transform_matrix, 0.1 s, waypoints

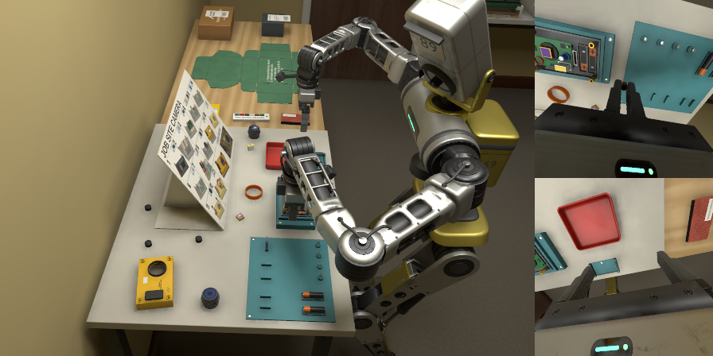R 362 -270 124, 1 0 -100, 1 -100 0, 110. L 400 133 94, 0 0 -100, 3 100 0, 11. Base. Camera 476 947 942, 0 -75 -67, -100 -3 4
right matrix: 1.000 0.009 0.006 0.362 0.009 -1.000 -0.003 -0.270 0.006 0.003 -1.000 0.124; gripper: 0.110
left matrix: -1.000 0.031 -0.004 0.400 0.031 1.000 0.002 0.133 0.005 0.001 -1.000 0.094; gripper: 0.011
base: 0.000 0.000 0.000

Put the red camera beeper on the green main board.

right matrix: 1.000 0.000 0.000 0.362 0.000 -1.000 0.000 -0.270 0.000 0.000 -1.000 0.125
left matrix: -0.994 0.109 0.002 0.401 0.109 0.994 -0.004 0.077 -0.002 -0.004 -1.000 0.096; gripper: 0.000
